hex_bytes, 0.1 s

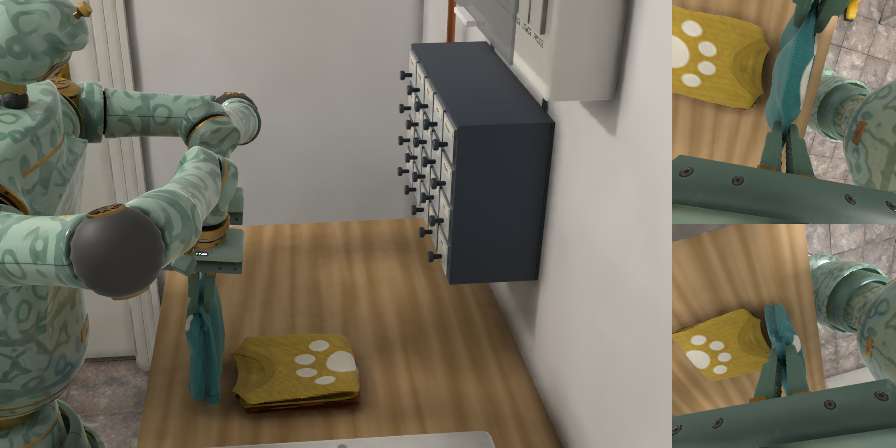R -200 686 1089, -12 98 13, -99 -11 -6, 8. L -211 688 1208, -9 99 -14, -99 -10 -7, 7. Base. Camera 1631, 0 46 89, 100 1 0

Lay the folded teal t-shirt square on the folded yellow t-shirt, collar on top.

7FF7947F37E980B804F078017927F57E37FB807F68800800800
